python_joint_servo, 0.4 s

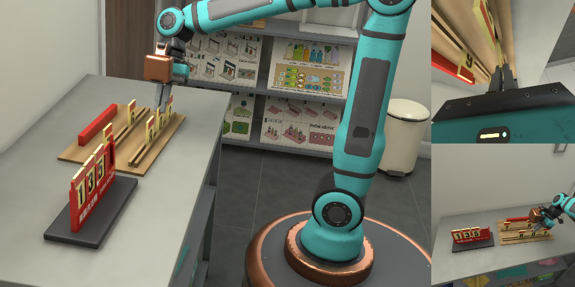R joints 1 -5 119 32 72 -106, 566 101 83, -3 50 -87, -100 -5 0, 5. Camera 107 1343 673, 21 -86 -46, -96 -28 8
arm.servo_j([0.021, -0.095, 2.077, 0.553, 1.253, -1.843])
arm.gripper.move(0.005)

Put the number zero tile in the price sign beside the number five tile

arm.servo_j([0.006, -0.124, 1.989, 0.538, 1.345, -1.767])
arm.gripper.move(0.000)
